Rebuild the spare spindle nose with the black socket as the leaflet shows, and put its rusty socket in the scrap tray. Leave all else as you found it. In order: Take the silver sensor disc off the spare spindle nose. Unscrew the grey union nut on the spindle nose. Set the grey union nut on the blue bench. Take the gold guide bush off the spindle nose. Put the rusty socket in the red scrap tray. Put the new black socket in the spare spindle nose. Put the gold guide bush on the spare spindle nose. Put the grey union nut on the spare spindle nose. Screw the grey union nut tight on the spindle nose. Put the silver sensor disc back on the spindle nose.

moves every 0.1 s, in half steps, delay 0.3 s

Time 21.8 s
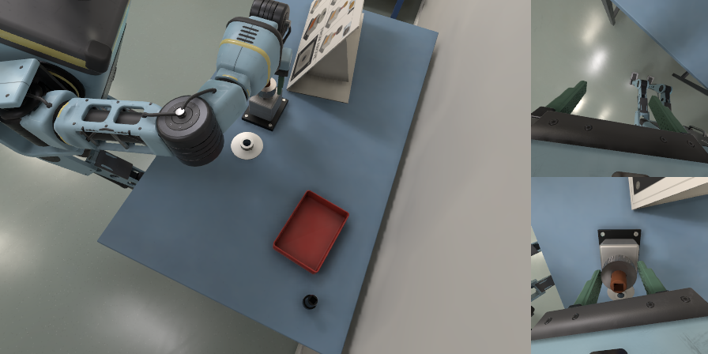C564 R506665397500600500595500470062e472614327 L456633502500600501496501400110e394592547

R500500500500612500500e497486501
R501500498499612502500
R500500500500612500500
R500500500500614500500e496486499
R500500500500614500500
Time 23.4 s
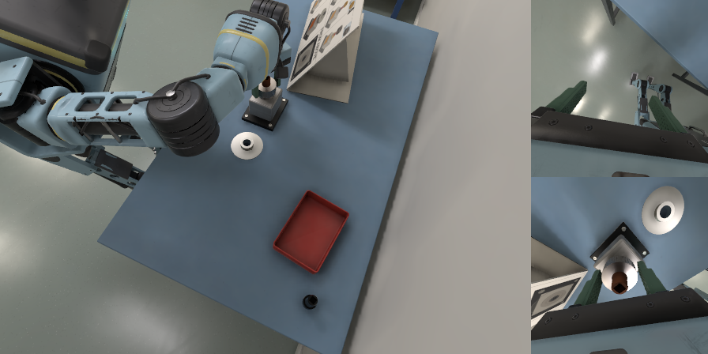C564 R506665396500600500418500443062e470606328 L456633502500600501496501400110e394592547

R500500500500454500500
R500500500500416500500e503512499
R500500500502394501490
R498500499502388501500e501510496
R498500499502388501500
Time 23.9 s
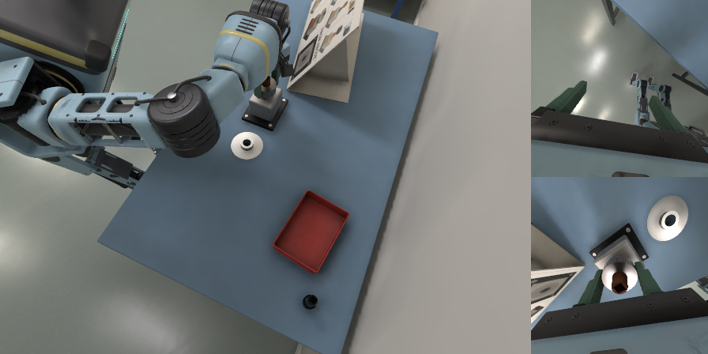C564 R506665397500600500434500425053e471607327 L456633502500600501496501400110e394592547

R498500499502388501500
R499500497502388501500e501510496
R499500497502386501500
R499500497502386501500
R499500497502388501500e501512496
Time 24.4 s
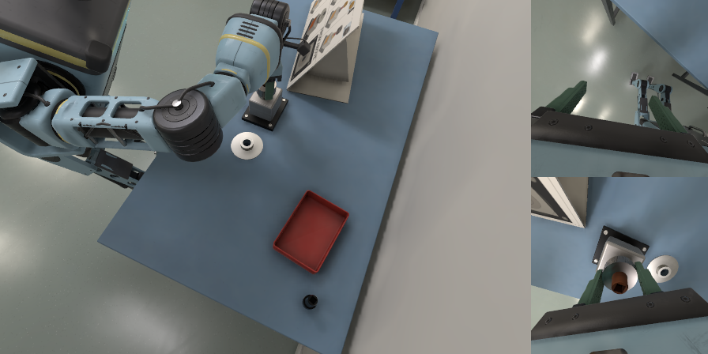C564 R506665397500600499530499405053e471611327 L456633502500600501496501400110e394592547

R499500497502388501500
R499500496502388501500
R499500496500388500500e501506496
R501500496500388500500
R501500496500386500500
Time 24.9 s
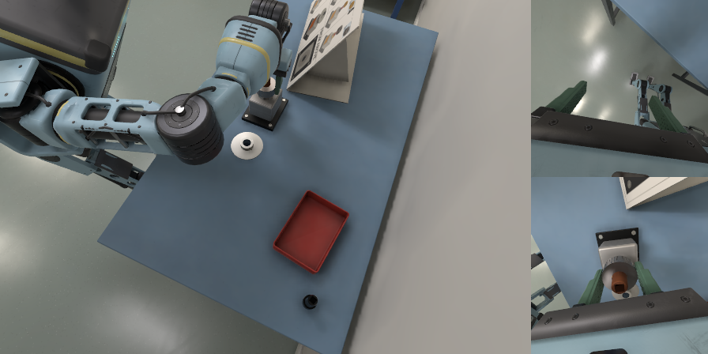C564 R506665397500600500598500479053e472613327 L456633502500600501496501400110e394592547

R501500496500386500500e501508498
R501500496500388500500
R501500496500388500500e500502500
R503500497501388498500
R503500497501388498500
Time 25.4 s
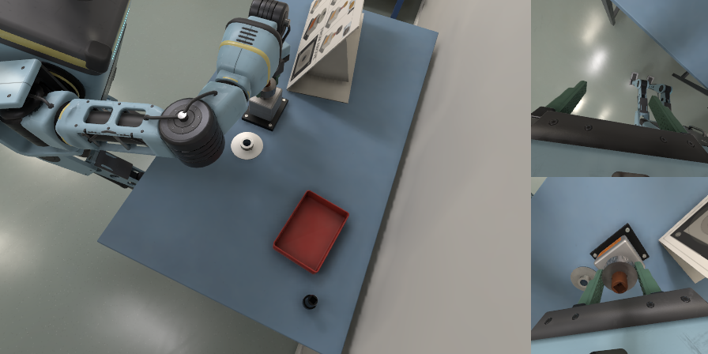C564 R506665397500600500567500574053e472616327 L456633502500600501496501400110e394593547

R503500497503388499500
R503500499502386501500e501506498
R503500499502386501500
R503500499502396501510e500500500
R503500499502436501509
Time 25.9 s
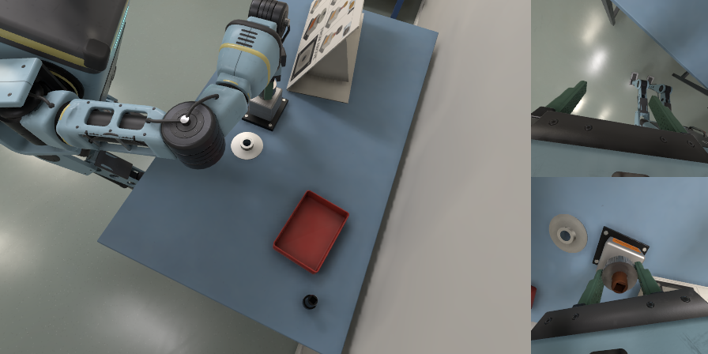C564 R505665397500600499470501595053e472618327 L456633502500600501496501400110e394592547

hold
hold
R499498502500510500500
R500498500500546500500
R500500500500586500500
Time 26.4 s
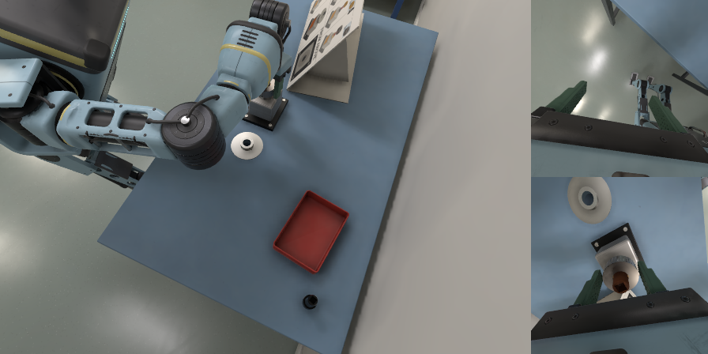C564 R506665396500600500421500562062e472618327 L456633502500600501496501400110e394592547

R500500500500606500500e499492497
R500500500500610500500
R500500500498612499500
R500500500500614500500e500494500
R500500500500614500500
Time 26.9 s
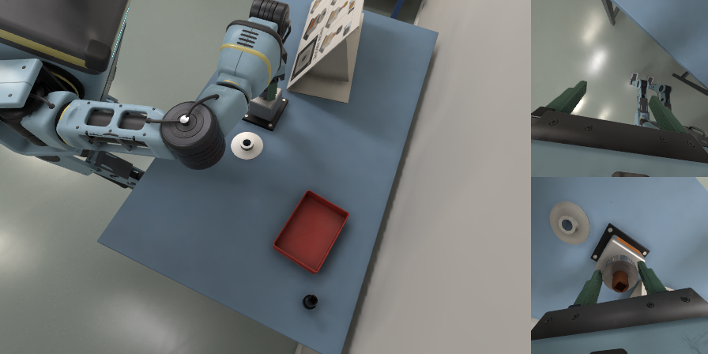C564 R506665396500600500473500596062e472618327 L456633502500600501496501400110e394592547

R500498500500612500500
R499498502499612502500e499486504
R500502500499612502500
R500502500498612499500
R498504499497614501500e500494500
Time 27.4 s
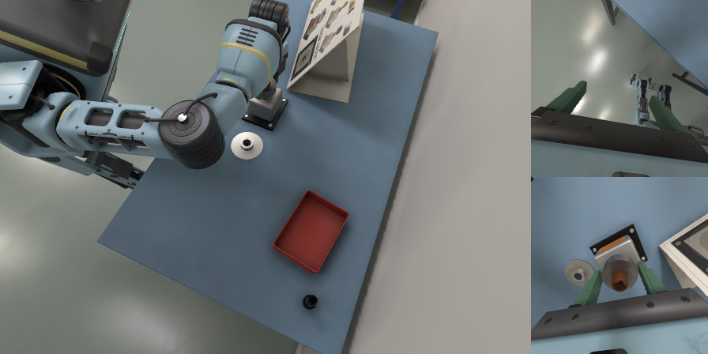C564 R506665396500600500570500572062e472616326 L456633502500600501496501400110e394593547

R500498500500614500500
R500498500500612500500
R500498500500612500500e497486501
R500500500499612502500
R500500500500612500500
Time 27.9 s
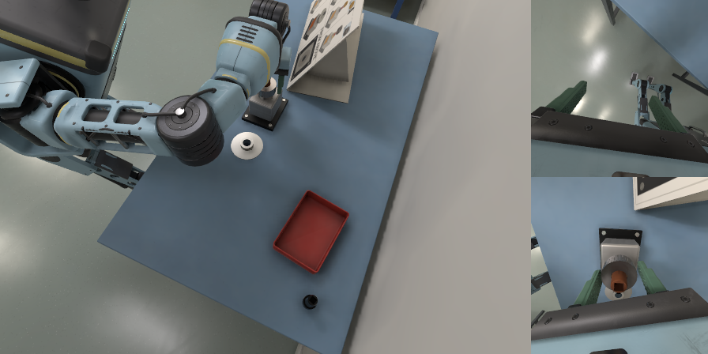C564 R506665396500600500597500475062e472614327 L456633502500600501496501400110e394592547

R500500500500612500500e499486504
R500500500500614500500
R500500500500614500500
R500500500499612502500e497484503
R501500498499612502500
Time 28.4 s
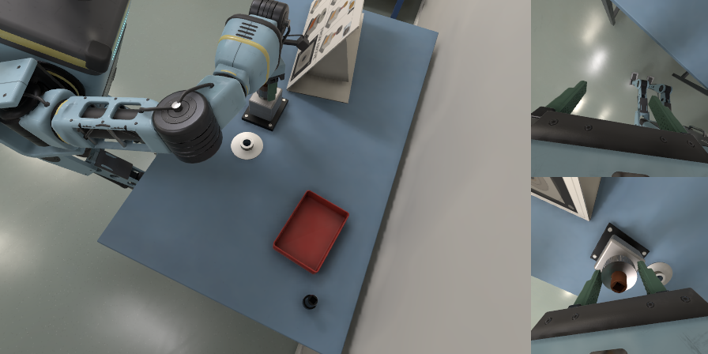C564 R506665396500600500528500404062e471611327 L456633502500600501496501400110e394592547

R500500500500612500500
R500500500500606500500
R500498500500566500500e496488499
R500500500500524500500
hold
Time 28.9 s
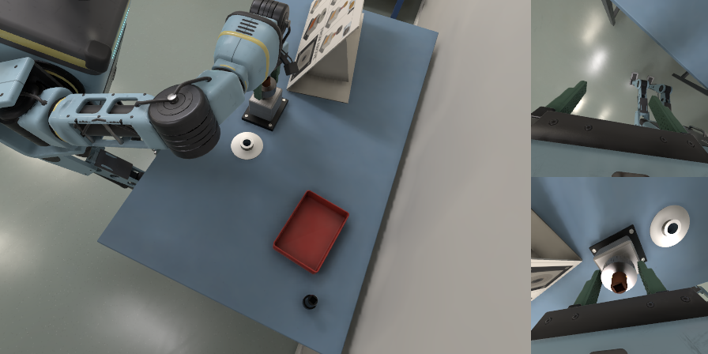C564 R506665397500600500431500427062e471607327 L456633502500600501496501400110e394592547

hold
R500500500500498500484
hold
R500500500500496500500
R500500500500488500500
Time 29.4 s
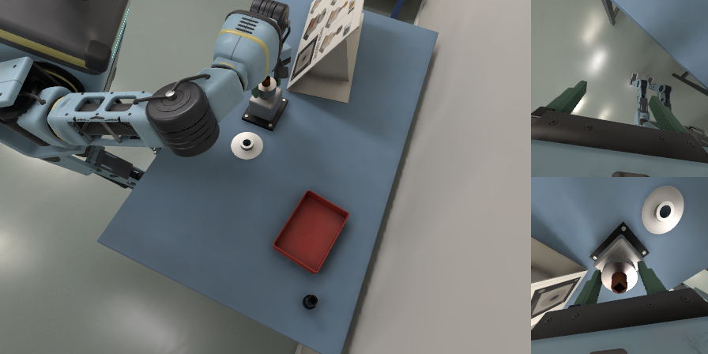C564 R506665396500600500418500443062e470606327 L456633502500600501496501400110e394592547

R500500500500454500500
R500500500500416500500
R500498500500396500490e503512499
R498498499500390500500
R498500499500388500500e501512496
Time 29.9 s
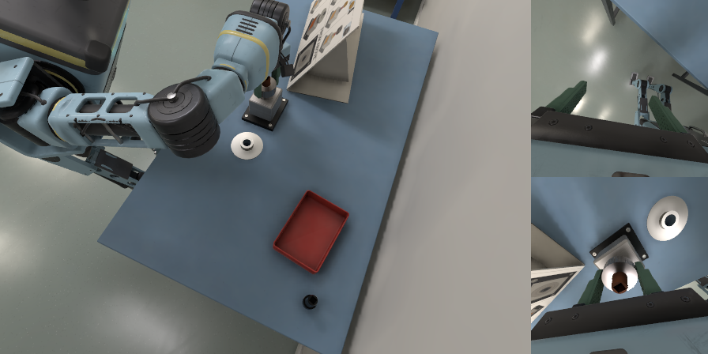C564 R506665397500600500434500425054e471607327 L456633502500600501496501400110e394592547

R498500499502386501500
R499500497502386501500e501510496
R499500497502386501500
R499500497502388501500
R499500497502388501500e501508498
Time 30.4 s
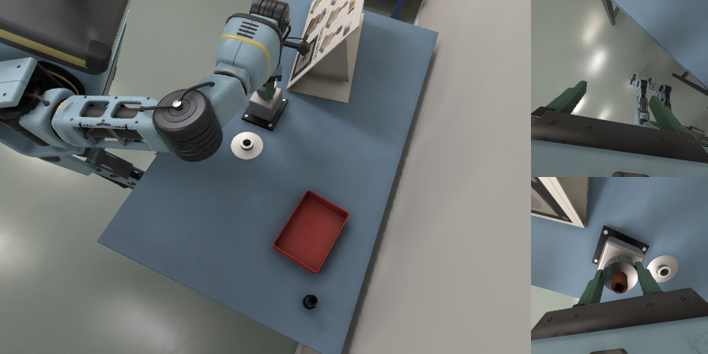C564 R506665397500600499531499405054e471611327 L456633503500600501496501400110e394592547

R499500497502388501500
R499500496502388501500
R499500496502386501500e501510496
R501500496502386501500
R501500496500388500500
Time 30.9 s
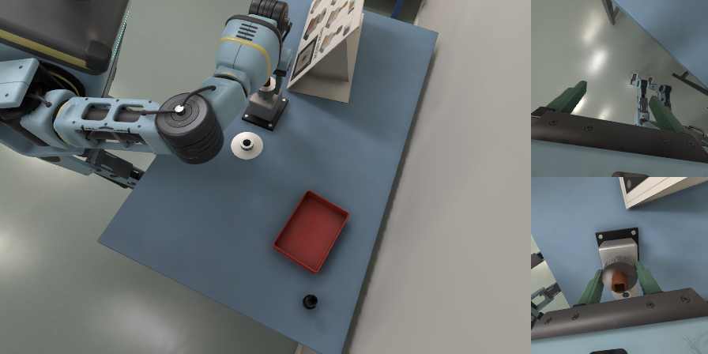C564 R506665397501600499598499478054e472613327 L456633502500600501496501400110e394593547

R501500496500388500500e501508498
R501500496500388500500
R501500496500388500500e500500500
R503500497500388500500
R503500497500388500500
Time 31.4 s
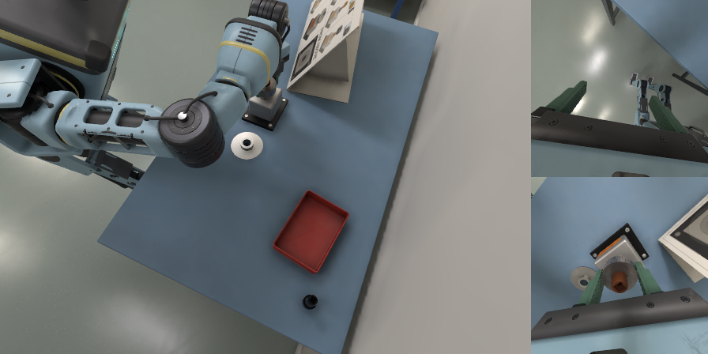C564 R506665397500600500567500574054e472616327 L456633502500600501496501400110e394592547

R503500497500388500500
R503500497500388500500e501506498
R503500499502386501500
R503500499502394501510e500500500
R503500499502436501509
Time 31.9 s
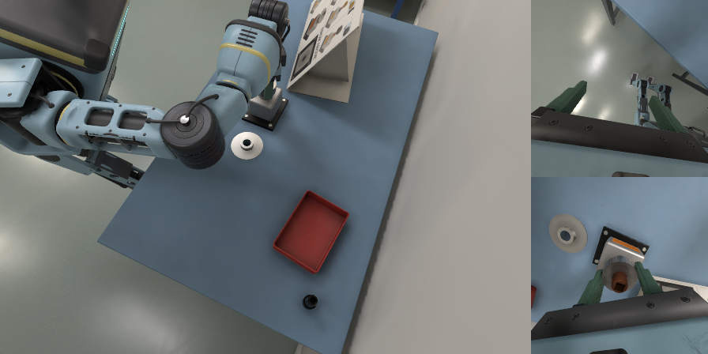C564 R505665397500600500470500595054e472618327 L456633502500600501496501400110e394592547

hold
hold
R499498502500510500500
R500498500500546500500
R500500500500584500500
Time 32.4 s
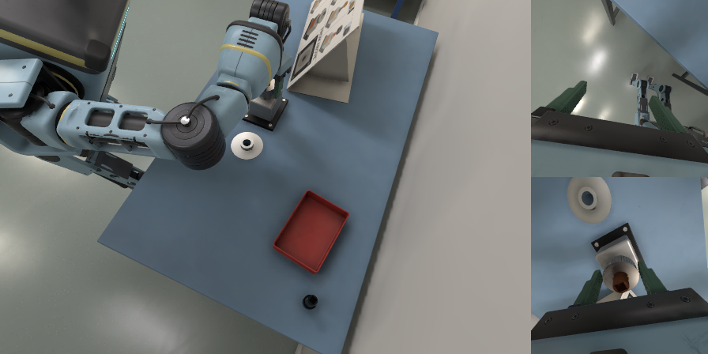C564 R506665396500600500421500562063e472618327 L456633502500600501496501400110e394592547

R500500500500606500500
R500500500500612500500e499490497
R500500500498612499500
R500498500498612499500
R499498502500612500500e499490502
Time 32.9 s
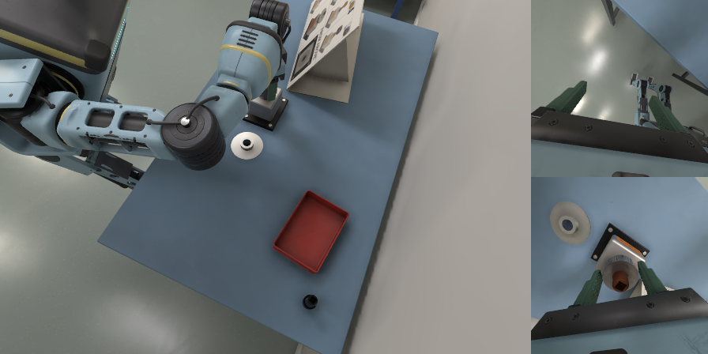C564 R506665396500600500473500596063e472619327 L456633502500600501496501400110e394592547

R500500500499614502500
R500500500499614502500
R500502500500612500500e499494497
R500500500500612500500
R500500500499612502500e498486499
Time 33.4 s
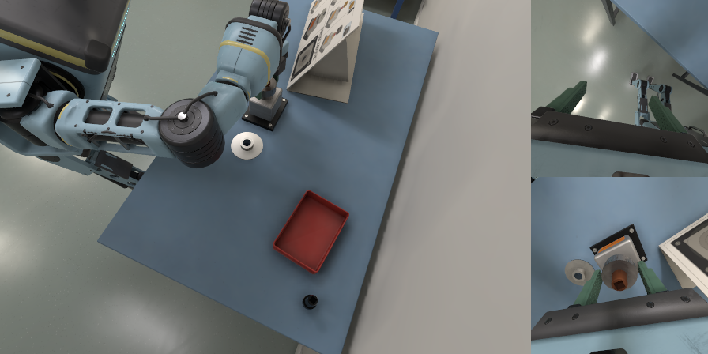C564 R506664396500600500570500571063e472616327 L456633502500600501496501400110e394592547

R500498500499612502500
R500500500498612499500
R500502500498614499500e497488501
R500500500500614500500
R500498500500612500500
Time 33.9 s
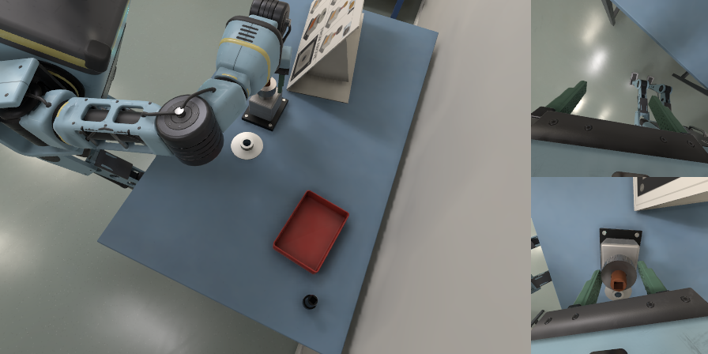C564 R506664396500600500597500476063e472613327 L456633502500600501496501400110e394592547

R500500500499612502500e497488501
R500500500499612502500
R500500500500612500500
R500500500500614500500e496486499
R500500500500614500500
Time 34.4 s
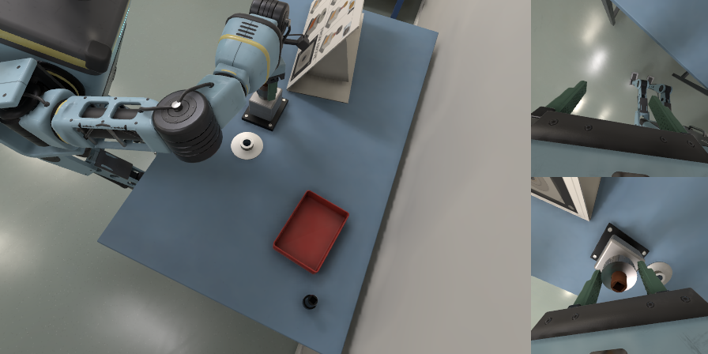C564 R506665396500600500527500404063e471611327 L456633502500600501496501400110e394592547

R500500500500612500500
R500500500500604500500e497488501
R500500500500566500500
R500500500500524500500
hold
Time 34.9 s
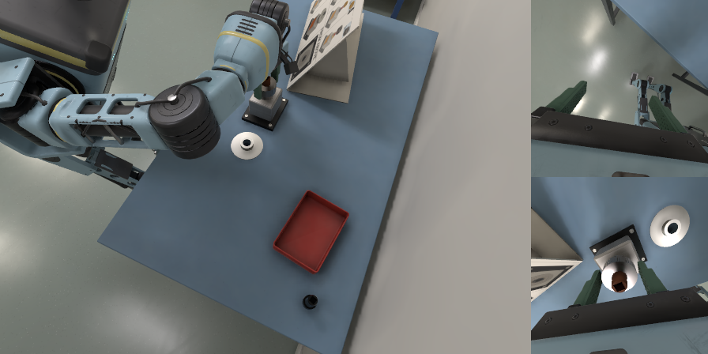C564 R506665397500600500431500428063e471608327 L456633502500600501496501400110e394592547

hold
R500500500500498500483
hold
R500498500500498500500
R500500500500490500500
R500498500500454500500
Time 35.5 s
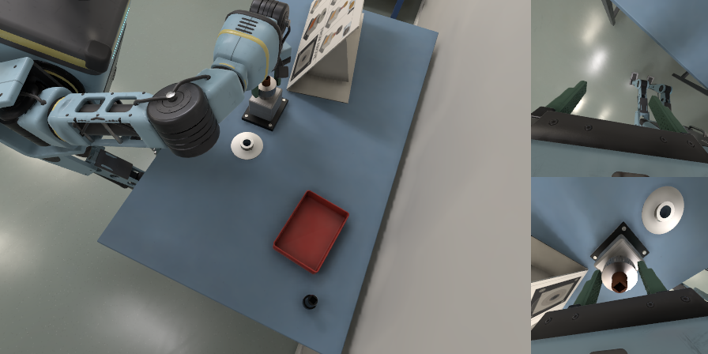C564 R506665397500600500418500442057e470606327 L456633502500600501496501400110e394592547

R500498500500414500500e502506501
R500498500500394500500
R500498500500390500500
R498498499500388500500e501512496
R499498497500386500500
